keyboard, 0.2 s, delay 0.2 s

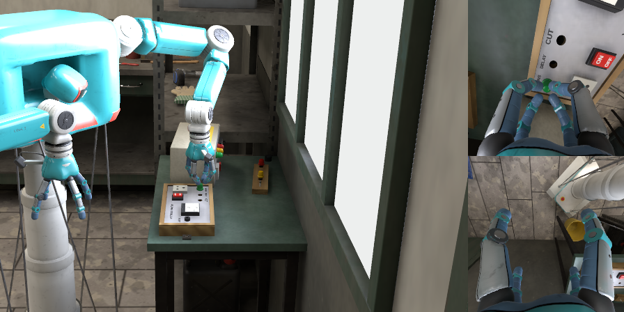R -377 637 1328, 0 100 0, 65 0 76, 126, tips 0 -73 123, 72 0 123, 0 72 123, -72 0 123. L -78 749 1766, 3 100 3, -45 4 -89, 17, tips 0 15 122, 15 0 122, 0 -16 122, -15 0 122. Base. Camera 815, 1 35 94, 100 -3 0

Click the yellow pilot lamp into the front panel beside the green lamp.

L> d44 r10 w18 i1 e3 z12 middle 0 -1 0
